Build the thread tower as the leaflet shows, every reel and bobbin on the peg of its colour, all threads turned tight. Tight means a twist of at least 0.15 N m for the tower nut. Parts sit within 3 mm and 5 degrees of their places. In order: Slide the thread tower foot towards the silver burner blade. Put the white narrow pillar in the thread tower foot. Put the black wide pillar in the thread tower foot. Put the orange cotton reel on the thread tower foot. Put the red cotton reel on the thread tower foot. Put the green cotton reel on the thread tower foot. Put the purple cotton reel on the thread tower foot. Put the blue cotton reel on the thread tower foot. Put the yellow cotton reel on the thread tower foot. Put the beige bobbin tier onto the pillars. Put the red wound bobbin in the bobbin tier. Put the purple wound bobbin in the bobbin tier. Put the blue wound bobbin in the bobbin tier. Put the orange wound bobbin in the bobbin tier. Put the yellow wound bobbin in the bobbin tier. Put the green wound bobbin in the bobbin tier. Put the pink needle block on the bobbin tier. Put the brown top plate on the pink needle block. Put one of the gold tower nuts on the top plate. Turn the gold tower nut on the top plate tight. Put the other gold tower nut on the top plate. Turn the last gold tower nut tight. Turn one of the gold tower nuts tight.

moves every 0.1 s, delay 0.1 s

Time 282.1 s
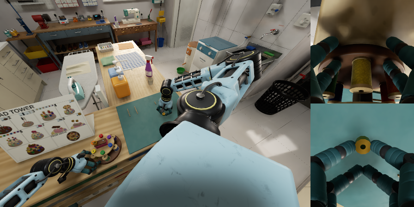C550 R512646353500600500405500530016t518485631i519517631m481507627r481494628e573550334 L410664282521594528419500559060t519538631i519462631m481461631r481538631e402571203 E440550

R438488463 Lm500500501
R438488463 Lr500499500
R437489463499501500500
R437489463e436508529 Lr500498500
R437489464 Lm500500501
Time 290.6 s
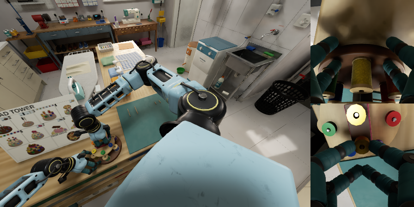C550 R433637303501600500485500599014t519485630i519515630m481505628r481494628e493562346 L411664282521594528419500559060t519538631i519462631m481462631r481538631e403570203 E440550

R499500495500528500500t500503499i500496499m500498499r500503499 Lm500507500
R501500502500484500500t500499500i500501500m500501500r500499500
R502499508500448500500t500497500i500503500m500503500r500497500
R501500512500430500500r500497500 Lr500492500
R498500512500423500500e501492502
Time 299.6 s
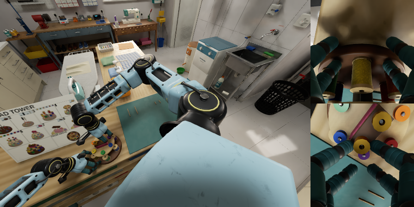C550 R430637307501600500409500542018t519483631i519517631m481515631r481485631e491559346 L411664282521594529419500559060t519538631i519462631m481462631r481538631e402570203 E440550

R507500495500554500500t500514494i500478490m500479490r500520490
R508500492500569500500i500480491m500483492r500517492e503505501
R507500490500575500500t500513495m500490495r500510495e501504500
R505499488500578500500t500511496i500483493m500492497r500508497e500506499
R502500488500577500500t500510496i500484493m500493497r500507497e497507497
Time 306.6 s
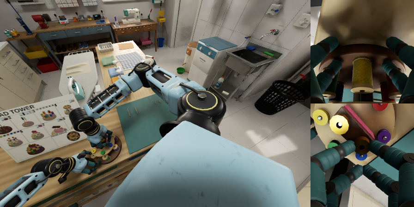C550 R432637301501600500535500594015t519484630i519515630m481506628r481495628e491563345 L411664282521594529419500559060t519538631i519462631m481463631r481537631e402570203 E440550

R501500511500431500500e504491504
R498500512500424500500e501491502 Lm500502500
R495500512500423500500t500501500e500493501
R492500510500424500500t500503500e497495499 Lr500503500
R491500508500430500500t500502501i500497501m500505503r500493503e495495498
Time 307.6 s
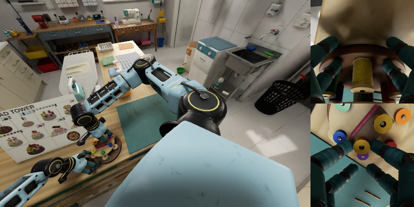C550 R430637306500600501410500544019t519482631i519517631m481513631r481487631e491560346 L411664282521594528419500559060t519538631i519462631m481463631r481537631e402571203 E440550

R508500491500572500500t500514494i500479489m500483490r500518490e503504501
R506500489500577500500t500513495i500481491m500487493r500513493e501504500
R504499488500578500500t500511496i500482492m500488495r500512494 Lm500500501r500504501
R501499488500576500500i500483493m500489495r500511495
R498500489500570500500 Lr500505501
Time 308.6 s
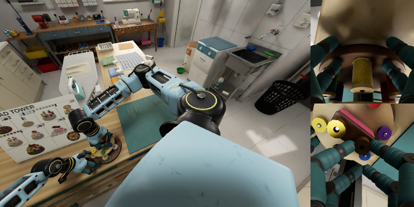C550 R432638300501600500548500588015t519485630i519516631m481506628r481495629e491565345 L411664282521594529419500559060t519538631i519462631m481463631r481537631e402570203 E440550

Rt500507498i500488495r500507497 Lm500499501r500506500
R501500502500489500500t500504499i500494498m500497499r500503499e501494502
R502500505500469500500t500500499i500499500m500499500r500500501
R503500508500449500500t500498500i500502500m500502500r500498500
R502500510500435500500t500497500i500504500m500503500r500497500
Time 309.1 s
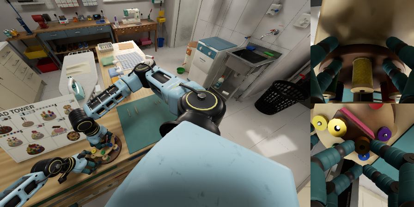C550 R432637300501600500539500592016t519484630i519516631m481507629r481494629e491563345 L411664282521594528419500559060t519538631i519462631m481463631r481537631e402570203 E440550

R500500511500429500500i500503500e503493503
R497500512500427500500e501492502
R495500511500428500500t500501500i500499500m500506501r500493501e499491501 Lr500506501
R493500509500429500500t500501500i500499500m500508501r500491501 Lm500498501
R493500506500442500500t500504501i500496500m500504502r500495502
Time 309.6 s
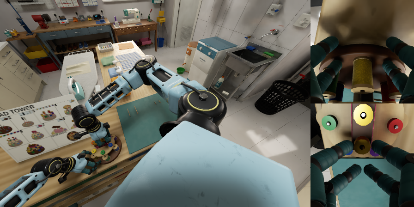C550 R432637305500600500446500584022t519481630i519519631m481510629r481490629e492561346 L411664282521594528419500559060t519538631i519462631m481463631r481538631e402570203 E440550

R495500503500464500500i500496500 Lm500498500
R499500500500495500500t500504499i500492498m500493499r500508498 Lm500497500r500507500
R503500497500526500500t500513493i500479490m500479490r500522489
R506500495500550500500t500519490i500471484m500472484r500529483e503504501
R507500492500565500500t500514494i500477489m500483491r500517491e503504501
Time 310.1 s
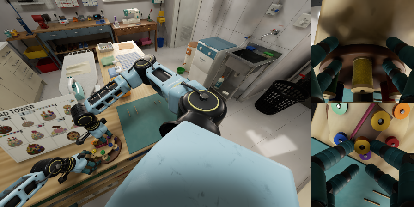C550 R431637306500600501418500557016t519484631i519516631m481508629r481492629e492560346 L411664282521594529419500559060t519538631i519462631m481463631r481537631e402570203 E440550

R506499490500571500500i500478490m500486493r500514493e501504500
R504499488500573500500i500479491m500487494r500513494e500506499
R502499488500573500500i500480491e498506498 Lm500497501r500508501
R499499489500571500500t500512495m500488494r500512494e497507497
R499499493500546500500t500506498i500490496m500494497r500506497e498505498
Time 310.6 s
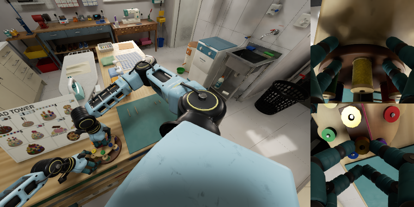C550 R433638302501600500499500600014t519485630i519515630m481506628r481495627e492562346 L411664282521594529419500559060t519538631i519462631m481462631r481537631e402570203 E440550

R500499499500505500500t500501500i500500499m500500499r500500499
R502499505499465500500t500498500i500502500m500502500r500498500e502495502
R502500509499441500500t500498500i500502500m500502500r500497500e503492503 Lr500509500
R500500511500430500500r500498500e503493503 Lm500496501
R497500512500427500500t500499500i500501500m500501500e501492502
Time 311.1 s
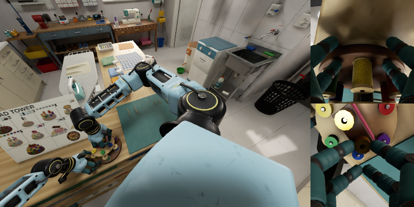C550 R433637302501600500505500600019t519483630i519518630m481508628r481493628e492562346 L411664282520594529419500559060t519538631i519462631m481463631r481537631e402570203 E440550

R494500511500427500500
R492500509500430500500t500501500
R493500506500443500500t500503501i500497501m500506503r500494504
R495500503500464500500 Lr500509500
R499500500500494500500t500498501i500496501r500495503 Lm500495501
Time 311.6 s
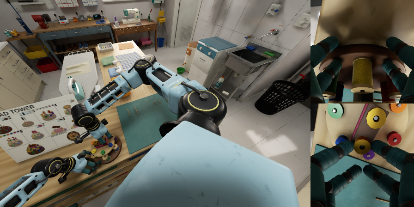C550 R431637306501600500419500559020t519483631i519518631m481510629r481491628e492560346 L411664282521594529419500559060t519538631i519462631m481463631r481537631e402570203 E440550

R504500497500526500500t500505498i500492497m500493498r500507498e502500501
R507500495500550500500t500512494i500483492m500483492r500517492e502501501
R508500492500565500500t500513494i500482491m500482491r500517491e501503500
R506500490500571500500t500511496i500484493m500489495r500511495e501504500 Lr500510500
R504500489500573500500t500510497i500485494r500508496 Lm500495501
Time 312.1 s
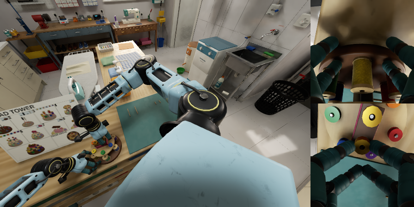C550 R432637305501600500441500581014t519485630i519515630m481506628r481494628e492560346 L411664282521594528419500559060t519538631i519462631m481462631r481537631e402570203 E440550

R502500488500573500500
R499500489500571500500
R499500492500546500500t500505498i500492497m500496498r500504498
R500500499500505500500t500500499i500499500m500500499r500501500e498499499 Lm500494501
R502500505500465500500t500498500i500502500m500502500r500498500e501493502
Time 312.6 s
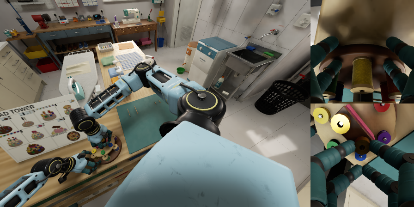C550 R433638301501600500534500594015t519485630i519516631m481506628r481494628e492564345 L411664282521594528419500559060t519538631i519462631m481462631r481539631e402570203 E440550

R502500510500441500500t500497500i500503500m500503500r500497500
R500500511500430500500 Lr500507501
R497500511500427500500 Lr500506501
R494500510500427500500t500501500i500499500m500506501r500494501e500494501
R493500509500430500500t500500501i500500501m500508502r500492502e496492499
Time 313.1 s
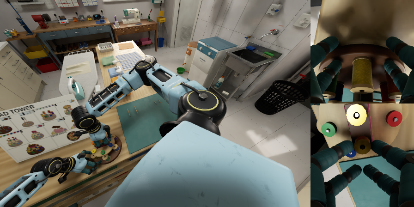C550 R433638304501600500465500594021t519481630i519519631m481509628r481491628e492561346 L411664282521594528419500559060t519538631i519462631m481462631r481540631e402570203 E440550

R493499506500443500500t500503501i500496501m500504503r500495503 Lr500505500
R495499503500464500500t500503501i500496500m500502502r500498502 Lm500494500
R499500500500494500500t500505498i500491497m500494498r500507498
R504500498500526500500t500514494i500477489m500479490r500522490 Lr500505500
R507500495500550500500t500520490i500471484m500472485r500528484 Lr500505500
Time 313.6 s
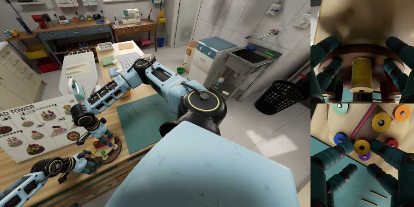C550 R430638306500600500413500550017t519483631i519516631m481514630r481486631e491559346 L411664282521594529419500559060t519538631i519462631m481462631r481539631e402570203 E440550

R508500492500565500500t500516493i500475488m500482491r500518490e503505501 Lr500504500
R506499490500571500500t500514495i500478490m500487494r500513494e501504500
R505499489500573500500t500512495i500480491m500489495r500511495e500506499
R502499488500573500500t500511496i500481492m500490496r500510496e497507497 Lm500495501
R499500488500571500500t500510496i500483493m500492496r500508496e495507496
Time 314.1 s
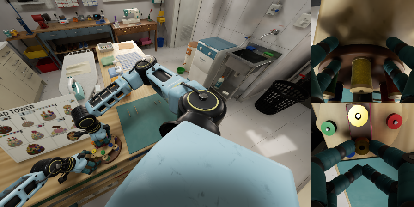C550 R433638303501600500479500598014t519485630i519515631m481506627r481495628e492561346 L411664282521594529419500559060t519538631i519462631m481461631r481539631e403570203 E440550

R499500492500546500500t500505498i500491497m500496498r500504498 Lr500504501
R501499499500505500500t500501500i500499500m500500499r500500499 Lr500503501
R502499505500465500500t500498500i500502500m500502500r500498500
R502500509500441500500t500497500i500503500m500503500r500497500 Lm500496501
R500500511500430500500e502494502
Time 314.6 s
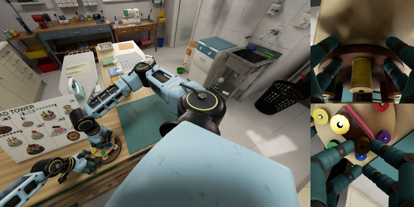C550 R433637301501600500523500597017t519484631i519517631m481507628r481493628e492563345 L411664282521594529419500559060t519538631i519462631m481461631r481539631e403570203 E440550

R497500512500427500500e501491502
R494500510500427500500t500501500e498493500 Lr500502500
R492500508500430500500t500501500m500505501r500494501e496493499
R493500505500443500500t500503501i500496500m500505503r500495503
R496499503500464500500t500501501i500498500m500506503r500495503
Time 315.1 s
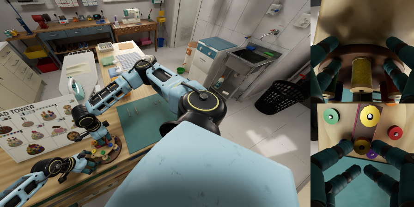C550 R431638305500600501431500572020t519482630i519519631m481510628r481490628e492560346 L411664282521594529419500559060t519538631i519462631m481462631r481539631e402570203 E440550

R500500501500494500500t500505499i500490497m500494499r500506499 Lr500501500
R504500498500526500500t500513494i500479490m500481491r500519491
R507500495500550500500t500517491i500474486m500475486r500525486
R508500492500565500500t500514494i500478490m500484492r500516492e503504501
R507499490500571500500i500479491m500487494e501503500 Lr500501501
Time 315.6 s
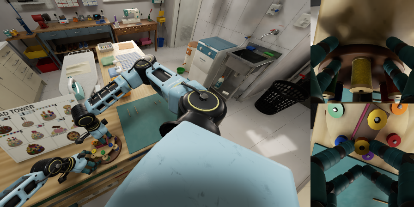C550 R432638305501600500427500569014t519484630i519515630m481505627r481494627e492560346 L411664282521594528419500559060t519538631i519462631m481461631r481539631e403570203 E440550

R505499488500573500500e499503499
R502499488500573500500 Lr500500501
R499499488500571500500i500480491m500488494r500512494
R498499490500557500500t500512496i500481492m500489495 Lm500497500
R498499494500536500500t500511496i500482492m500490495r500511495
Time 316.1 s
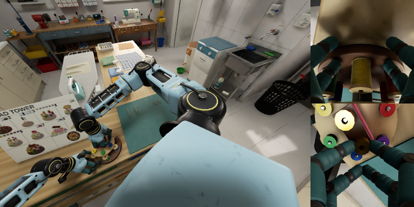C550 R433638301501600500519500598014t519485630i519515630m481505628r481494628e492563345 L411664282521594529419500559060t519538631i519462631m481461631r481539631e403570203 E440550

Ri500482493m500490496r500510496
Rt500510496i500483493m500491496r500509496
Rt500509497i500484494m500492497r500508496 Lm500498501
Rt500508497i500485494m500493497r500507497
Rt500508498i500486495m500494497r500506497
Rt500507498i500487495m500495498r500505498
R501499499 Lm500499501r500499500
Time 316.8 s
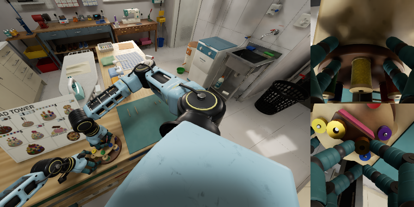C550 R432638300501600500549500587015t519484631i519516631m481506628r481494629e491564344 L411664282520594529419500559060t519538631i519462631m481461631r481539631e403570203 E440550

Rt500506498i500489496m500497498r500504498
Rt500505498i500490497m500498499r500503499
Ri500491497r500502499
Rm500499499r500501499
Rt500504499i500491497
Rt500505499m500498499r500502499 Lm500500501
R500499499500497500500t500504499i500493497
R502499501500481500500t500501499i500498499m500499500r500501500
R503499504500463500500t500499500i500501500m500501500r500499500e503494503 Lr500498501
R503500508500447500500t500496500i500503500m500503500r500497500e503493503
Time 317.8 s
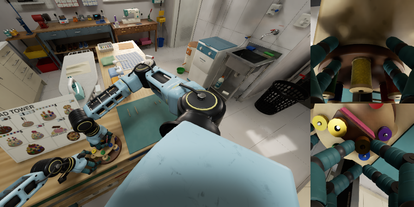C550 R433637300501600500540500592017t519484630i519517631m481507628r481493629e491564345 L411664282521594528419500559060t519538631i519462631m481461631r481539631e403570203 E440550

R501500510500438500500m500504500r500496500e504491504
R499500510500435500500t500498500m500503500r500497500e503493503
R497500510500434500500t500501500e500493501
R495500509500435500500t500501500m500506501r500494501e498493500 Lr500497500
R494500508500440500500t500504500i500495500m500504502r500496502 Lm500500501
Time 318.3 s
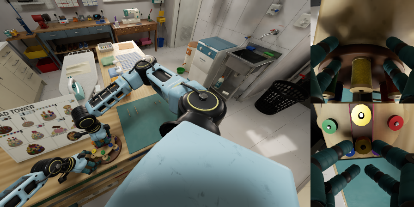C550 R433638304500600500455500590022t519481631i519520631m481511629r481489629e492561346 L411664282521594529419500559060t519538631i519462631m481461631r481539631e402571203 E440550

R495499505500457500500t500500501i500499500m500504502
R498499501500480500500t500503499i500494498m500496500r500504500
R502500498500510500500t500508497i500487495m500487496r500513496 Lr500497500
R505500495500535500500t500513494i500479491m500480491r500520491 Lm500501500
R506500493500553500500t500510496i500483493m500487494r500513494
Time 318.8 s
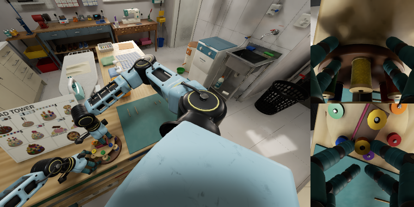C550 R431638305500600500426500568016t519484630i519517631m481508628r481492629e492560346 L411664282521594528419500559060t519538631i519462631m481461631r481539631e403570203 E440550

R506500491500562500500i500482492m500490495r500510495e501504500 Lr500497500
R505499490500566500500e499504499
R503499489500566500500e496504497 Lm500502501
R500499489500565500500i500483493m500491496r500509495e496505497 Lr500496501
R498500490500556500500t500507498i500487495m500493497r500507497
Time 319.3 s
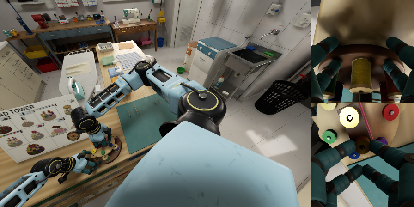C550 R433638302501600500504500600015t519485630i519516630m481506628r481494628e492562345 L411664282521594529419500559060t519538631i519462631m481461631r481539631e403570203 E440550

R499500495500523500500t500502499i500496499m500498499r500502499
R501499501500486500500t500499500i500501500m500501500r500499500
R502500506500456500500t500497500i500503500m500503500r500497500 Lm500502501
R501500509500441500500e503493503
R499500510500435500500e501492502 Lm500503501
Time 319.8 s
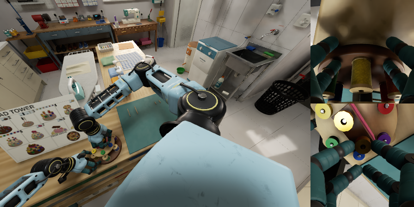C550 R433638301501600500510500600020t519483630i519519631m481508628r481492628e492563345 L411664282520594529419500559060t519538631i519462631m481461631r481539631e402570203 E440550

R497500511500434500500t500501500e501492502 Lr500495500
R495500509500435500500t500501500i500499500m500505501r500494501e500494501
R495500508500440500500t500502501i500496501m500505503r500494503e499496500
R496499505500457500500t500502501e498498499
R498499502500480500500t500498501i500496500e498499499
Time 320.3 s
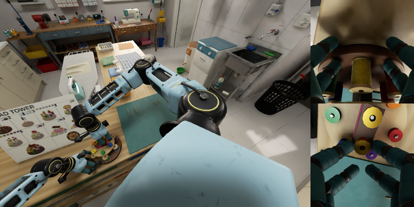C550 R432638305500600500428500570019t519483630i519518631m481513629r481487630e492560346 L411664282521594529419500559060t519538631i519462631m481461631r481539631e403570203 E440550

R501500498500510500500t500503498i500494497m500496498r500505498 Lr500495500
R504500495500535500500t500508496i500486493m500487494r500513494
R506500492500553500500t500512495i500481491m500482491r500519491
R506499491500562500500m500486493r500514493e501504500
R504499489500566500500t500511496i500481492m500489495r500511495e499504499 Lm500504500r500494500
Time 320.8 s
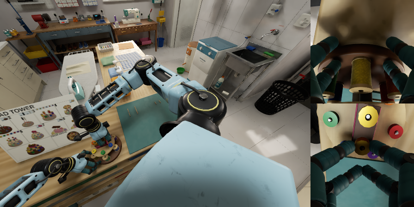C550 R432638304501600500451500587015t519485629i519515630m481506627r481494627e492561346 L411664282521594529419500559060t519538631i519462631m481461631r481538631e403570202 E440550

R502499489500566500500e496504497
R500499489500565500500e497507497
R499499490500556500500t500508497i500485494m500492496r500508496e497507497
R500500495500523500500t500503499i500495498m500497499r500503499e499502499
R502499501500486500500t500499500i500501500m500501500r500499500e501497501
